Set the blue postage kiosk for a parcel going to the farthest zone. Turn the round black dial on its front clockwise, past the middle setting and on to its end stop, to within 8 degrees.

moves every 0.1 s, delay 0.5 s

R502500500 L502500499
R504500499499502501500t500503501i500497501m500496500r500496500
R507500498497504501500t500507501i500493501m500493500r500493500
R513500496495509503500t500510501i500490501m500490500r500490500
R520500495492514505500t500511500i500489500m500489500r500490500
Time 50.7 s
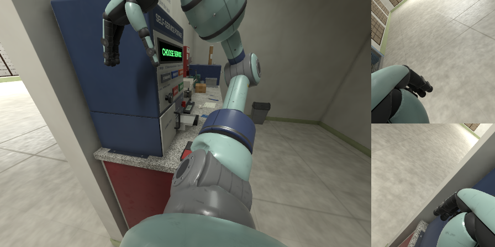C527 R467499328501600501402500520096t515488623i521606624m504606625r487607622e546507350 L419502256500600499598500480096t515512623i521394624m504394625r487393622e439472170

R525501495489519506500t500511500i500490500m500489500r500489500 L502499500
R527503496486522507500t500511500i500490500m500489500r500489500e520510493
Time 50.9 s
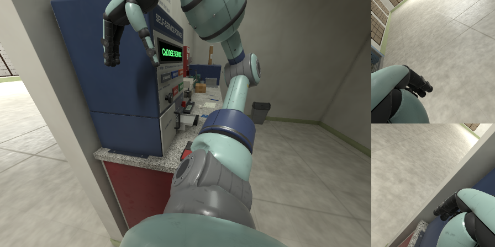C527 R467499328500600500402500521096t515488623i521605624m504606625r487606622e546507350 L419502256500600499598500479096t515512623i521394624m504394625r487393622e439472170

R526504498485523508500i500497500m500498500r500494500e534509483
R526505500484524509500t501522499i500488500m500494500r500495500e539509477
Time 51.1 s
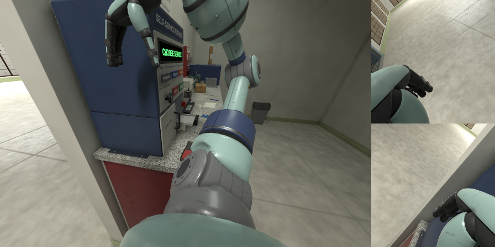C527 R469499327498600497404499527089t515495624i521598626m504600625r488600622e547509351 L420502256500600499598500479096t515512623i521394624m504394625r487393622e439472170

R524506503484524509500t500502500i500499500m500498500r500499500e531513482
R522507506483524509500t500507500i500495500m500496500r500498500e521516488
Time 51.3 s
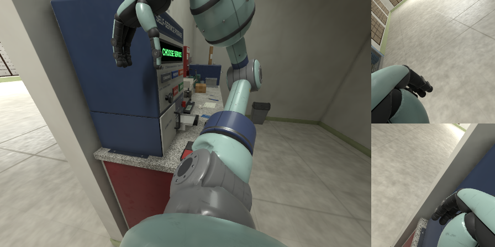C527 R474500326493599490408497540076t515501624i521592625m504593625r488593622e549512351 L419502256500600499598500479096t515512623i521394624m504394625r487393622e439472170

R519508510483524509500t499491500i500503500m500499500e516517491
R516509513483523509500e515516490
